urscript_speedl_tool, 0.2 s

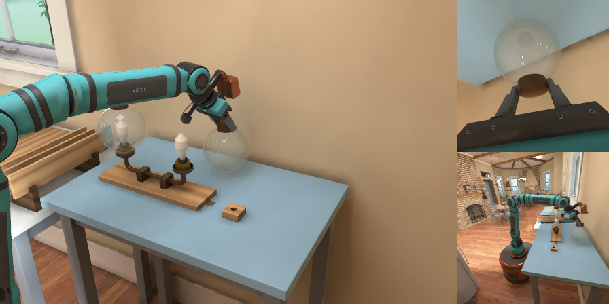R -14 526 1256, 41 80 43, -72 0 69, 55. Base. Camera 698, 0 44 90, 100 1 0

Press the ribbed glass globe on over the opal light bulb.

speedl(in_tool([-0.042, -0.002, -0.056, 0.00, 0.00, 0.00]), a=5)
rq_move(152)
set_base([0.000, 0.000, 0.00])
